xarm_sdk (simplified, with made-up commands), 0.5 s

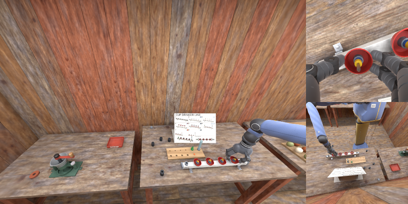R 460 -773 79, 2 1 -100, 57 82 2, 49, tips 0 -35 177, 15 36 178, -15 36 178. Base. Camera 141 -33 881, 85 -20 -49, -23 -97 -1
arm.set_servo_cartesian([459.6, -772.5, 78.6, 179.1, 0.4, 144.9])
arm.set_gripper_position(273)
arm.move_thumb(0.0, -35.1, 176.5)
arm.move_index(15.2, 36.3, 177.9)
arm.move_middle(-15.2, 36.3, 178.1)
base.move(0.0, 0.0, 0.0)

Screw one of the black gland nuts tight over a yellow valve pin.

arm.set_servo_cartesian([459.7, -769.8, 107.7, 179.1, 0.4, 147.2])
arm.set_gripper_position(353)
arm.move_thumb(0.0, -43.8, 176.5)
arm.move_index(15.2, 41.4, 178.0)
arm.move_middle(-15.2, 42.4, 178.1)
base.move(-0.1, -0.1, 0.0)
